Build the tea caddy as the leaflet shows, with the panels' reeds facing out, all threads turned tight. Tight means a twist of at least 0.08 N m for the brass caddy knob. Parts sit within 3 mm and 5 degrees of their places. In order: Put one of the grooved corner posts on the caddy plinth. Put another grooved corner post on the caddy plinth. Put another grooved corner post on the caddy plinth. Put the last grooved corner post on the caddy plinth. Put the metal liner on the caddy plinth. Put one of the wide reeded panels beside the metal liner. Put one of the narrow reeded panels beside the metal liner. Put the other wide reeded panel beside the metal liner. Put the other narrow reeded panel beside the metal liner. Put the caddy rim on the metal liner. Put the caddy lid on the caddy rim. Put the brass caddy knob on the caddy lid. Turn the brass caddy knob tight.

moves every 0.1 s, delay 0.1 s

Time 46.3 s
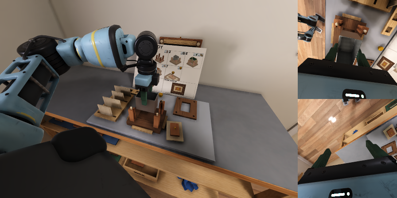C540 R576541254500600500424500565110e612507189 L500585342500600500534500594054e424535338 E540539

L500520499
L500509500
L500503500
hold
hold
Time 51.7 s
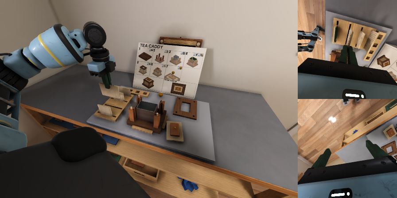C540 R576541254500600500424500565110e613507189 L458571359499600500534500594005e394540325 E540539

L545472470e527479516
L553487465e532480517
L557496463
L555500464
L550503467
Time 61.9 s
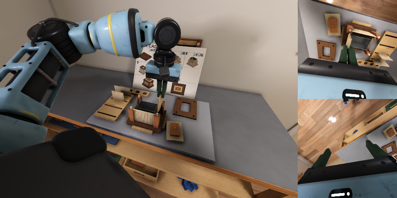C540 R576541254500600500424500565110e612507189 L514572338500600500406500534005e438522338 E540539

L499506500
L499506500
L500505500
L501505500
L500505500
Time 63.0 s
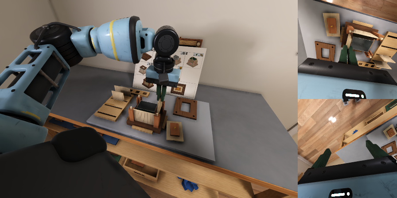C540 R576541254500600500424500565110e612507189 L514577338500600500406500534005e438524339 E540539

L500520500e499504501
L500523500
L500523500
L500521500
L500515500
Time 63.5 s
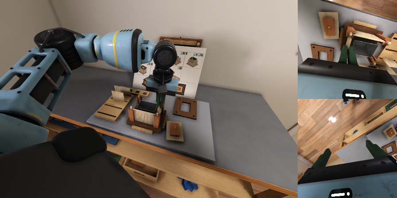C540 R576541254500600500424500565110e612507189 L514588338499600500406500534005e438528340 E540539

L500511500
L500505500
hold
hold
L500501500500500500510
L500501500500500500505
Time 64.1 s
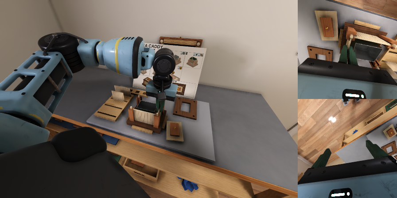C540 R576541254500600500424500565110e612507189 L514592337500600500406500534005e438529340 E540539

hold
hold
L500494500
L500485500
L501478500
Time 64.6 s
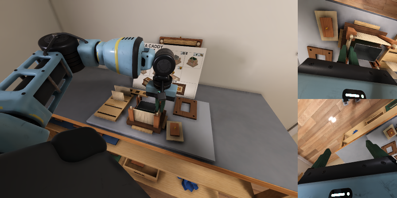C540 R576541254500600500424500565110e612507189 L514590337500600500406500534010e438528340 E540539

L500476500
L497482502500498500513
L492491508500493500500
L483498517500485500500e484500498
L472501528500475500500e474500496
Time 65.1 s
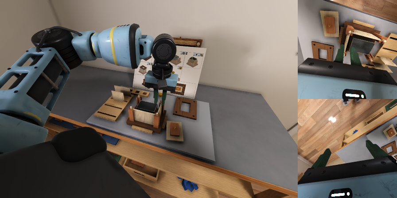C540 R576541254500600500424500565110e612507189 L512581340500600500404500527023e434526339 E540539

L463500536500468500500
L457500541500463500500
L456500543500461500500
L455500543500461500500
L455500543501460500500e476505492
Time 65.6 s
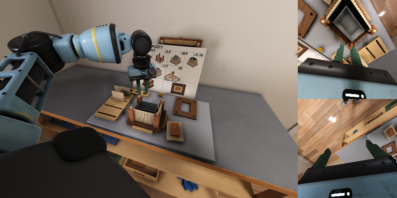C540 R576541254500600500424500565110e612507189 L491582361500600499407500462023e417531336 E540539

L455500543501460501500e482502493
L457504542500463501500
L460512539500466500500
L469518531501472500500
L479519520501481500500
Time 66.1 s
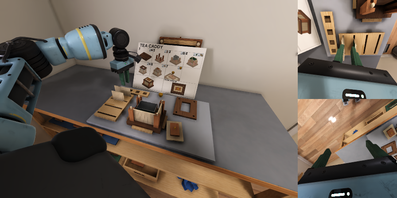C540 R576541254500600500424500565110e612507189 L467585384500600500454499411023e410534333 E540539

L489514511501490501500
L496507504
L500502500500500500500
hold
hold
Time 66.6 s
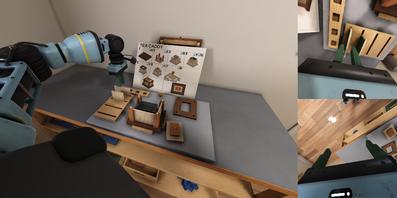C540 R576541254500600500424500565110e612507189 L463590388499600500466500406023e409536333 E540539

L501504500
L501509500
L500513500
L500515500
L500512500
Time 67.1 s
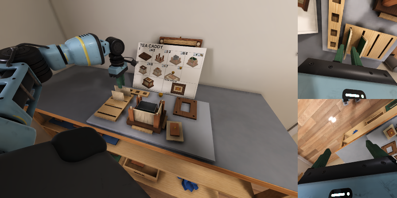C540 R576541254500600500424500565110e612507189 L463594388499600500466500406023e409537334 E540539

L500507500500500500478
L500503500
hold
hold
L500499500
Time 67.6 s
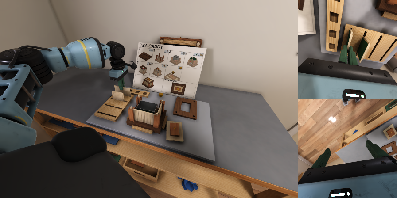C540 R576541254500600500424500565110e612507189 L463597388499600500466500406005e409538334 E540539

L500490500e500495499
L500478500e501489499
L501463499
L501451499500501500500
L502446498500505500500
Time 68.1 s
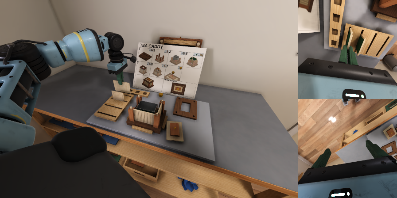C540 R576541254500600500424500565110e612507189 L464582388499600500465500406005e410533333 E540539

L505449496500512500500
L511459491500523500500
L516472487500533501500e509488501
L518486485500540501500e507491501
L519496484499543500500e505496501
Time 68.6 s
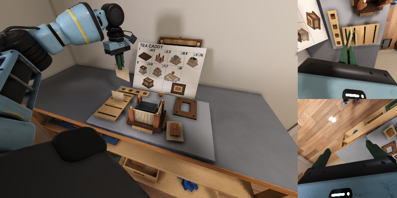C540 R576541254500600500424500565110e612507189 L470563383499600501425500433005e414526334 E540539

L520500483499544500500e504500501
L521501483500544500500e506499502
L520500483500544500500e506498502
L520500483500545500500e506499502
L520501483499545500500e508497502
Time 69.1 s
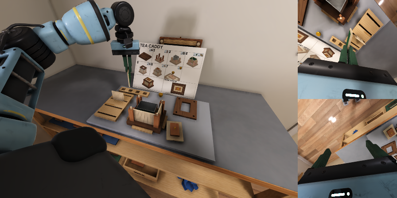C540 R576541254500600500424500565110e612507189 L481563373499600501401499512005e417525334 E540539

L520501483499544500500
L520499483500544500500
L520500483500544500500
L520500483500544500500
L520500483499544500500e511496502
